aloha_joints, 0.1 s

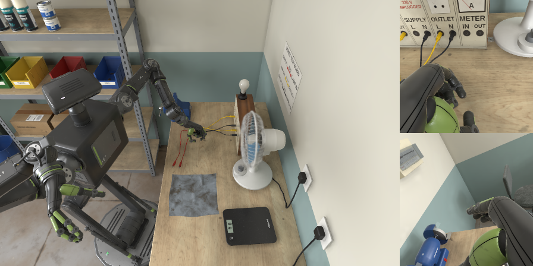R joints 30 117 26 137 80 -93 147, 344 -358 1375, 89 10 -45, 13 -99 5, 96, tips 15 -12 123, 21 106 124, 4 106 125, -13 107 122, -28 104 102. L joints 36 95 -66 135 25 -48 124, 383 349 933, 28 -39 -88, -73 -68 7, 12, tips 17 -28 106, 17 -66 108, 6 -43 74, -10 -40 66, -22 -39 60. Torso joints 459. Base. Camera 720 -561 1977, -24 66 -71, 95 32 -2
[0.633, 1.656, -1.158, 2.349, 0.434, -0.838, 2.167, 0.12, 0.017, -0.028, 0.106, 0.017, -0.066, 0.108, 0.006, -0.043, 0.074, -0.010, -0.040, 0.066, -0.022, -0.039, 0.060, 0.518, 2.042, 0.456, 2.397, 1.396, -1.617, 2.562, 1.00, 0.015, -0.012, 0.123, 0.021, 0.106, 0.124, 0.004, 0.106, 0.125, -0.013, 0.107, 0.122, -0.028, 0.104, 0.102, 0.459, 0.000, 0.000, 0.000]

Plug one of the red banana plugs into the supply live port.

[0.577, 1.672, -1.221, 2.402, 0.263, -0.692, 2.133, 0.12, 0.017, -0.028, 0.107, 0.017, -0.066, 0.108, 0.007, -0.044, 0.074, -0.010, -0.040, 0.065, -0.021, -0.039, 0.060, 0.518, 2.042, 0.456, 2.397, 1.397, -1.617, 2.562, 1.00, 0.015, -0.012, 0.123, 0.021, 0.106, 0.124, 0.004, 0.106, 0.125, -0.013, 0.107, 0.122, -0.028, 0.104, 0.102, 0.459, 0.000, 0.000, 0.000]
